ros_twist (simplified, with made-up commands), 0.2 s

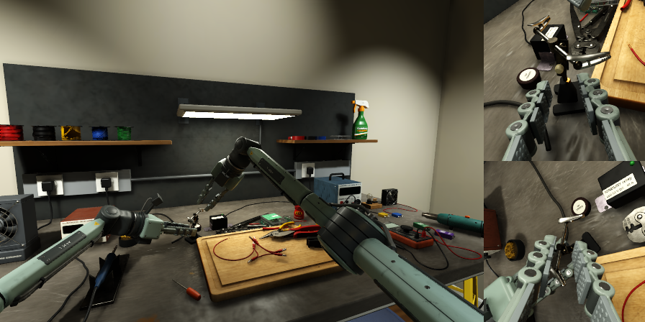R 843 -138 129, 51 42 -76, -40 -66 -63, 22. L 845 -75 43, 42 -82 -39, -89 -46 1, 33. Camera 156 -30 343, 94 -32 -11, -32 -95 0

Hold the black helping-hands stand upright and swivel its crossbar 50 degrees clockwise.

right_twist: {linear: {x: 0.023, y: 0.018, z: -0.034}, angular: {x: 0.00, y: 0.00, z: 0.00}}
right_gripper: {position: 0.022}
left_twist: {linear: {x: 0.029, y: -0.051, z: -0.026}, angular: {x: 0.00, y: 0.00, z: 0.00}}
left_gripper: {position: 0.033}
